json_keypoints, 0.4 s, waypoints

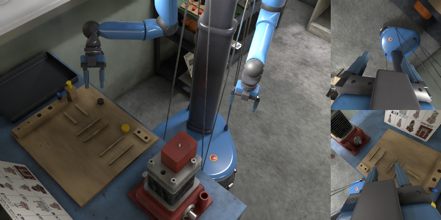R 398 -371 1019, 64 28 -71, 39 -92 -1, 50. L 160 216 892, 0 0 -100, 0 -100 0, 94. Base. Camera 1188 216 2040, -59 -21 -78, -35 93 2
{"right": {"points": [320.7, -405.1, 1104.2, 384.3, -338.7, 1019.5, 411.8, -403.2, 1018.6]}, "left": {"points": [160.1, 216.7, 1011.5, 160.2, 159.3, 891.7, 160.4, 273.3, 891.4]}, "base": [0.0, 0.0, 0.000]}

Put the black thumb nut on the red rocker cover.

{"right": {"points": [255.7, -461.4, 977.5, 305.3, -383.8, 893.0, 345.2, -441.5, 892.5]}, "left": {"points": [160.0, 216.5, 1011.5, 160.2, 159.3, 891.6, 160.4, 273.3, 891.4]}, "base": [-0.1, 0.0, 0.000]}
